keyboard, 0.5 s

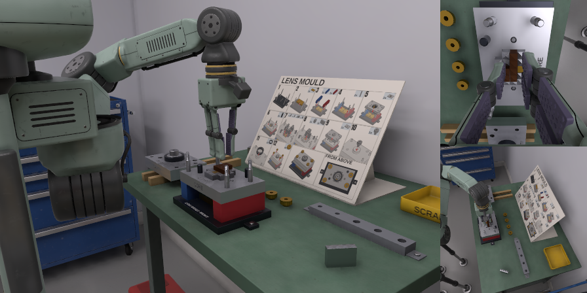R 0 192 750, 0 100 0, -84 0 -53, 20. Base. Camera 1188, -1 24 97, 100 4 0

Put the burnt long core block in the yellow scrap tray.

> f21
